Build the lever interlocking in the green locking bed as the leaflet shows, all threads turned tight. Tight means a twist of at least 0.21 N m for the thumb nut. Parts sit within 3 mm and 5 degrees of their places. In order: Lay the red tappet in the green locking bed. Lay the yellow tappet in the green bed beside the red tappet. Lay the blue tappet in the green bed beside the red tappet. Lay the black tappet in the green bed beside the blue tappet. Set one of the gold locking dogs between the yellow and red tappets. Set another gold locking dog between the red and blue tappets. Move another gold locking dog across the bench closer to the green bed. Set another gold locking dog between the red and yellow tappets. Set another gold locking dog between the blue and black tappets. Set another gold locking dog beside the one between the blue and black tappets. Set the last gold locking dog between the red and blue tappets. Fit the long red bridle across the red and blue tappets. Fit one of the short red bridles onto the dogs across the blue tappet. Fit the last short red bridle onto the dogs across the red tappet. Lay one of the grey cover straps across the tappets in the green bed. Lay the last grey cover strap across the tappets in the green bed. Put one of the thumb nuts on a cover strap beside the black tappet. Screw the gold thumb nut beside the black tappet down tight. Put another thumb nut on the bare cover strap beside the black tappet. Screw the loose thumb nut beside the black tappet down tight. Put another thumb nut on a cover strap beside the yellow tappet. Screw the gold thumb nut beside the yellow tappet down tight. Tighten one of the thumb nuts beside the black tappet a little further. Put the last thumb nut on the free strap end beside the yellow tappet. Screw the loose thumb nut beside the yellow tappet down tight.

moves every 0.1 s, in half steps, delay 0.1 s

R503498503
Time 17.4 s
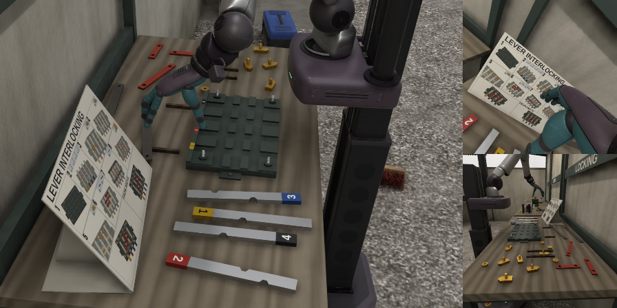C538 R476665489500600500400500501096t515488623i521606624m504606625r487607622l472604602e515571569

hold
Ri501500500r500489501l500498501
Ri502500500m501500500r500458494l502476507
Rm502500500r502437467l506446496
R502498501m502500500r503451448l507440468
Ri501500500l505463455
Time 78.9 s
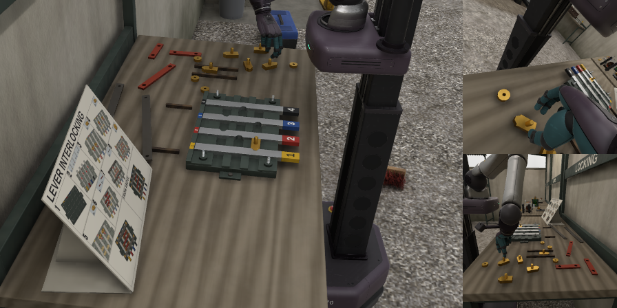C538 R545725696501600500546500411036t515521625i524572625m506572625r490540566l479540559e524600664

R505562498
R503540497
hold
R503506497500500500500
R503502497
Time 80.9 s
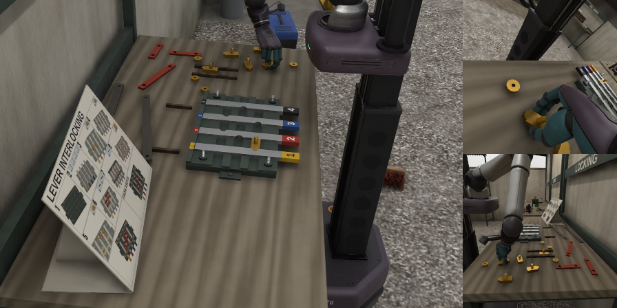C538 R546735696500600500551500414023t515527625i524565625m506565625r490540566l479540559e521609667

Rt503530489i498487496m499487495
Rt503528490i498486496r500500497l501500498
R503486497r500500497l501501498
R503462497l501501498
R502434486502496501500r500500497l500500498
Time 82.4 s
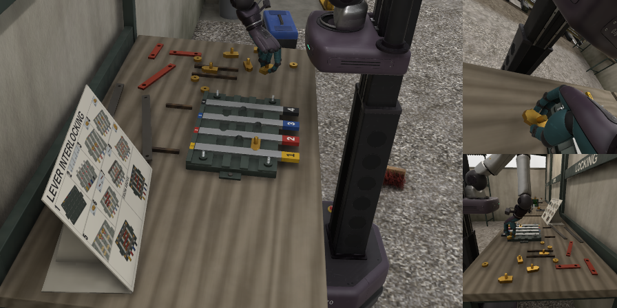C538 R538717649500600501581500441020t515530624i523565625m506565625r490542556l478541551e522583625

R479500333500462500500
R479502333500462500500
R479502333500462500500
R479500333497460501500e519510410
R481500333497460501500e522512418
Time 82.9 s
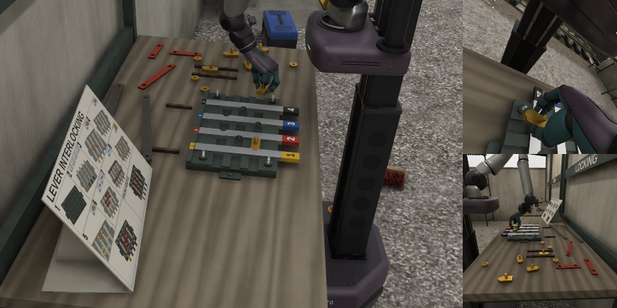C538 R534717615500600501594500466020t515530624i523565625m506565625r490542556l478541551e528581599

R481506338496462500500e515520428
R481516347493464501500e505532436
R486532375486472502500e483542464
R492548420479480504500e458550501
R498550462479490504500
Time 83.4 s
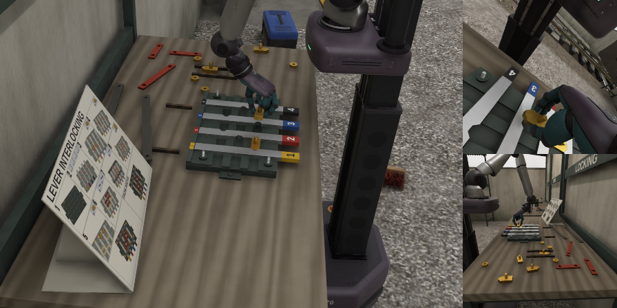C538 R530721586500600494599500489020t515530624i523565625m506565625r490542556l478541551e532585585

R499534488
hold
hold
hold
hold
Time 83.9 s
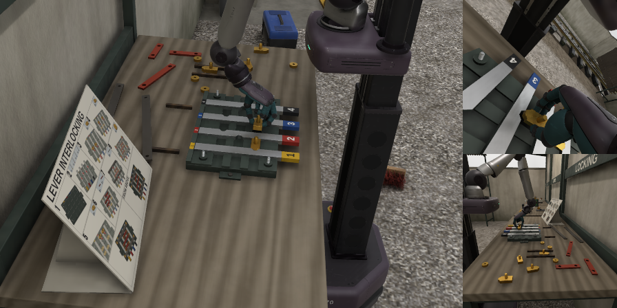C538 R530725585499599488600500491020t515530624i523565625m506565625r490542556l478541551e528588587

hold
hold
R502506501498500499500
R501510503499502497500
R501512503
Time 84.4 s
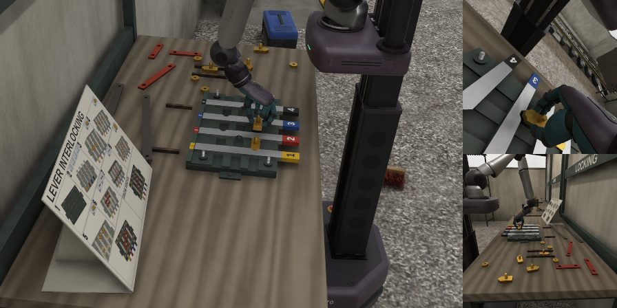C538 R529726585499599488600500491020t515530624i523565625m506565625r490542556l478541551e528588587

R501510503
R503510499507500499500
R502510495513500499500
R501514492518500499500
R502516490519500497500
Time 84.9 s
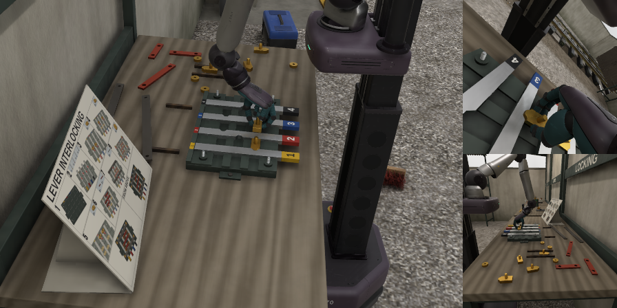C538 R529728586500600493600499490020t515530624i523565625m506565625r490542556l478541551e527591584

R501514492514500498500
hold
hold
hold
hold
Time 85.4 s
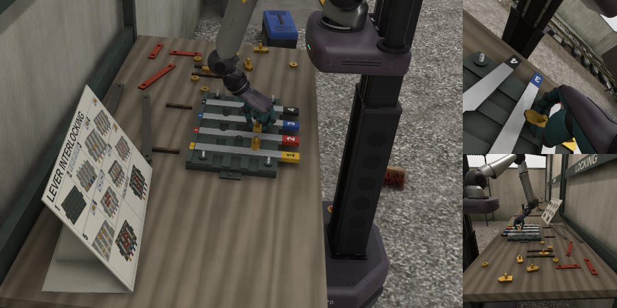C538 R529729585501600499599498490020t515530624i523565625m506565625r490542556l478541551e528593580

hold
Rt501514496i499493498m500493497
Rt499500500i500499500m500499500
Rt500498500i500502500m500502500
Rt500496500i500504500m500504500
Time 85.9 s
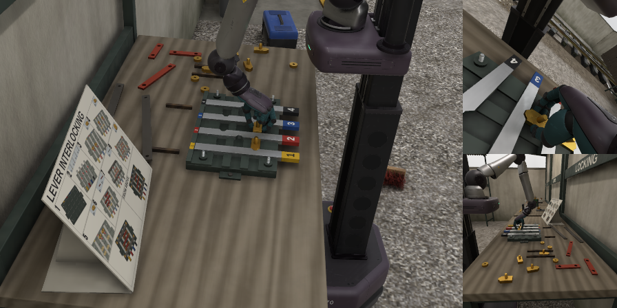C538 R529729585501600499599499490023t515529624i524567626m506567626r490542556l478541551e528593580

Rt500489500i500510500m500510500r500499502l500499501
Rt500474500i500524499m500521500r500497503l501497503
Rt501471499i500526498r500499506l500498505
Rt501474498i500516498m500512499r500500504
Rt500494499i500501500r500500503l500500502
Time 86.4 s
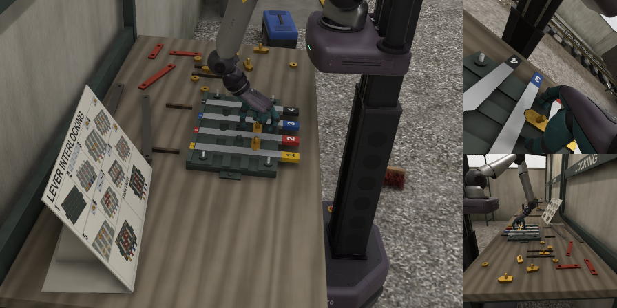C538 R529729585502600499599498490077t516499623i524594624m506587625r490540562l478539555e528594580

R503504497t499505501i500495501m500503500r500500502l501500502
R503488499t500508501i500495501r500500502
R503464499501502503500t500505501r500500502l501500502
R498442510501524503500m501500500r500500502l500500502
R490436526501558503500m500499500r500500502
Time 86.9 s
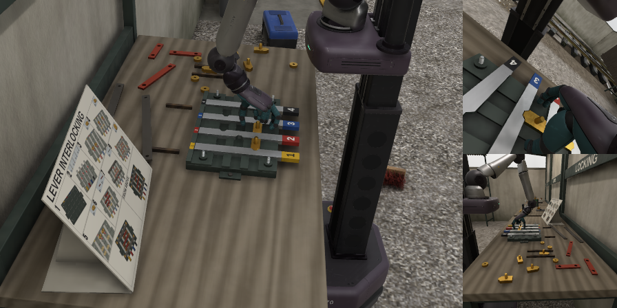C538 R529726586501600499599499489070t515504624i524589625m506590625r490540564l479539558e529592580

R483450547502590501500m500498500l500500501
R478470558502610501500
R477488562500618500500
R477498560500620500500e457496625
R477502560500620500500
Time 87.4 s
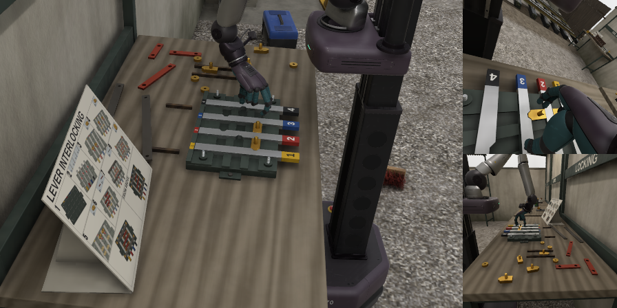C538 R525718596500600500571500430068t515505624i524588625m506588625r490540566l478539559e529582596

R477502560500622500500
R477502562499622502500
R477502560499622502500
R477502560501620503500
R477502560499622502500
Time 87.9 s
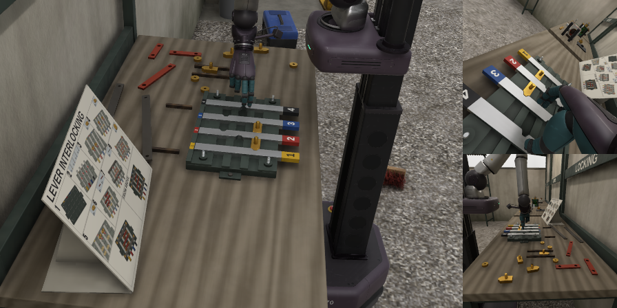C538 R520718609501600500492500400068t515505625i524588625m506588625r490540566l478539559e526579618

R477504560500622500500e491514559
R477504560500622500500e488516541
R476504559502622501500
R476502559502622501500
R476502559501622503500
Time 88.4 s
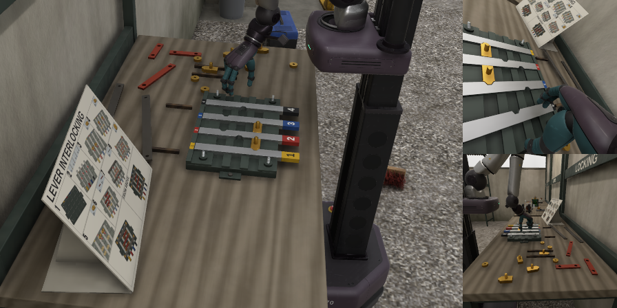C538 R514718624501600500414501450068t515505625i524588625m506588625r490540566l479539559e525580627

R476504557501622503500
R476504557501622503500
R477502556501622503500
R477502556499622502500
R475502555499622502500e507498435
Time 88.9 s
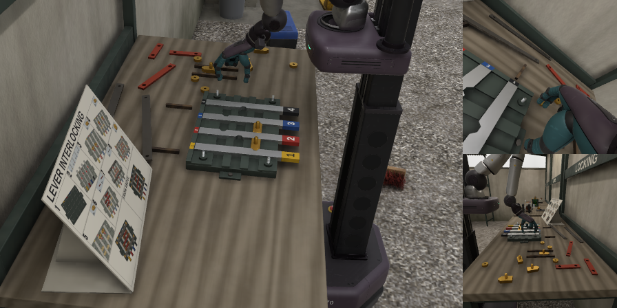C538 R510718639501600500406500534068t515505625i524588625m506588625r490540566l479539559e525580618

R474502552500616500500e508504424
R477502547500608500500e507518398
R478500538499600502500e505540371
R480500526501580503500e503556366
R484500517501560503500e502576363
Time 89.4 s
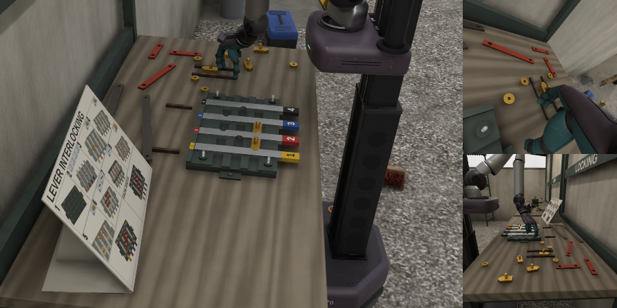C538 R506718651502600500455501589068t515505625i524588625m506588625r490540566l479539559e528583595

R487504509499542502500e506608349
R489504510499534502500e521666317
R485498509501532503500e529690329
R481494507500532504500e521676376
R484494510501534503500e504644434
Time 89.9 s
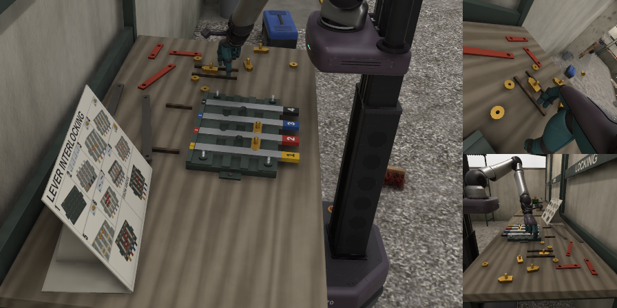C538 R503718653500600499481501598068t515505625i524588625m506588625r490540566l479539559e537609560

R486500527500554500500e478642477
R486502542500580500500e451644511
R482500554501604498500e422640546
R483500558503616499500e396610589
R481500562503622499500e381586622
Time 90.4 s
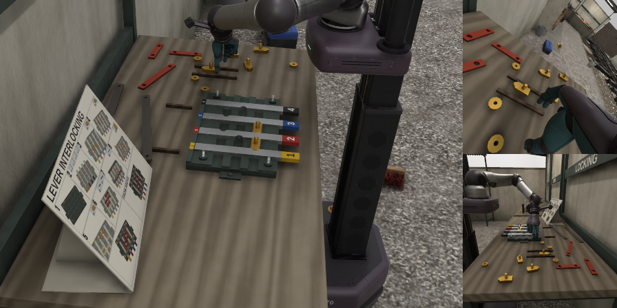C538 R499718661500600499528501596068t515505625i524588625m506588625r490540566l479539559e536630555

R480500563501622498500e377560646
R480498563501622498500e376538672
R481500562500622500500e387526688
R481502562500622500500e400522703
R479504561500620500500e418516711
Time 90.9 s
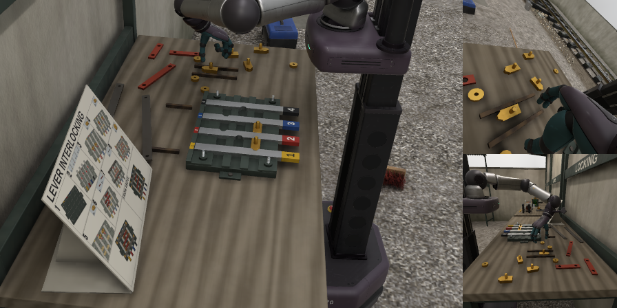C538 R494718674500600500592500540068t515505625i524588625m506588625r490540566l479539559e516641578

R484520550498602499500e441520695
R489540534497574501500e463528661
R497542516499542502500
R500528504499520502500
hold
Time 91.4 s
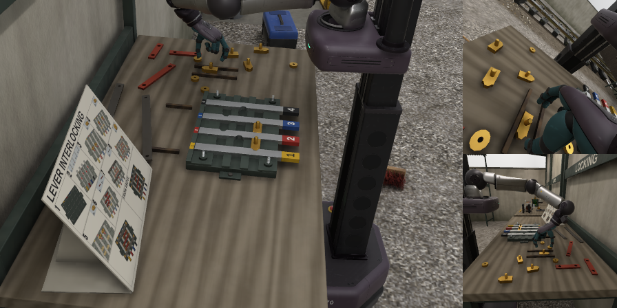C538 R492724683501600500598499482068t515505625i524588625m506588625r490540566l479539559e505644606

hold
hold
hold
hold
hold
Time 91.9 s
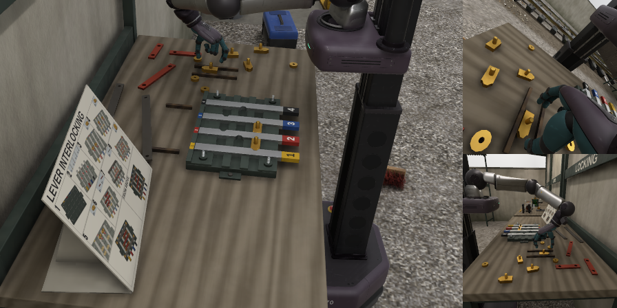C538 R491725683500600500598500481068t515505625i524588625m506588625r490540566l479539559e505644607

hold
R504500500
hold
hold
hold
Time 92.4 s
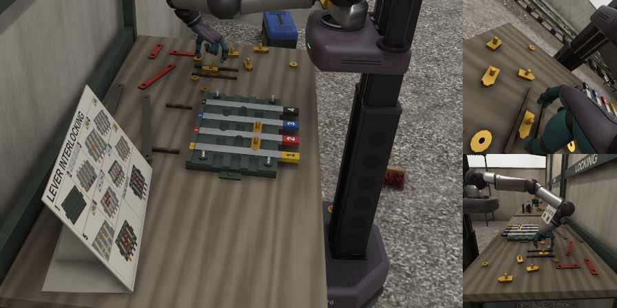C538 R491725684500600499598500481068t515505625i524588625m506588625r490540566l479539559e505644607

hold
R502514496502500501500
R499530497
R499544497
R499548497
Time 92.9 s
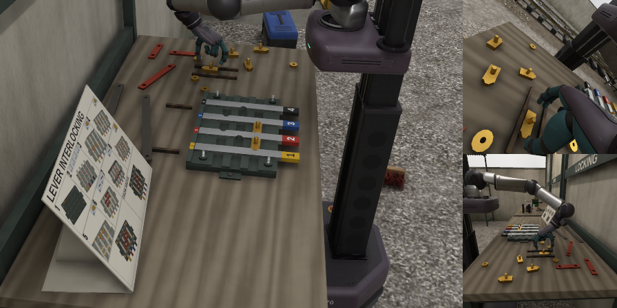C538 R491728684500600500598500481068t515505625i524588625m506588625r490540566l479539559e505646608

R502546496
R503538497
R503524497
hold
hold
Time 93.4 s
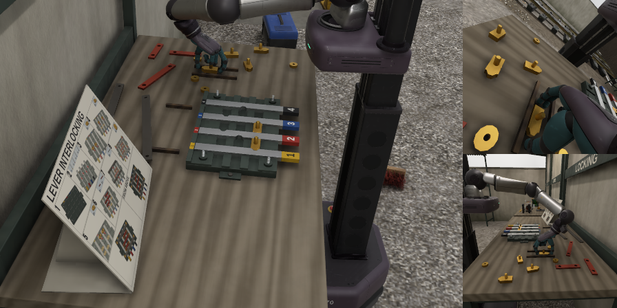C538 R491735684500600500598500481068t515505625i524588625m506588625r490540566l479539559e505649610

hold
hold
Rt500504500i500494500m500495500
hold
Rt500504500i500494500m500495500
